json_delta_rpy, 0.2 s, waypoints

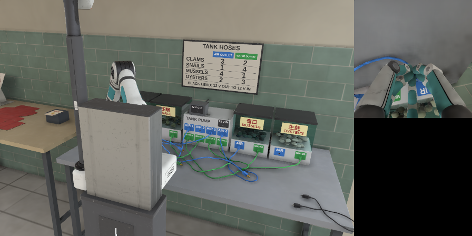R 610 436 49, 42 0 -91, 87 30 40, 12, tips 0 -15 146, 10 -3 146, 9 11 145, -10 10 146, -6 -2 142. Base. Camera -838 -469 751, 88 32 -34, 35 -94 2

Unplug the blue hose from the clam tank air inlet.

{"arm": {"position": {"x": -16.7, "y": -18.0, "z": 5.7}, "rotation": {"roll": -3.1, "pitch": 4.5, "yaw": 8.2}, "grip": 0.00, "thumb": {"thumb_x": 0.0, "thumb_y": 3.8, "thumb_z": -1.9}, "index": {"index_x": -5.7, "index_y": 0.8, "index_z": -2.9}, "middle": {"middle_x": -3.2, "middle_y": -3.3, "middle_z": -2.2}, "ring": {"ring_x": 6.0, "ring_y": -4.5, "ring_z": -3.5}, "little": {"little_x": -0.3, "little_y": 0.7, "little_z": 0.2}}}
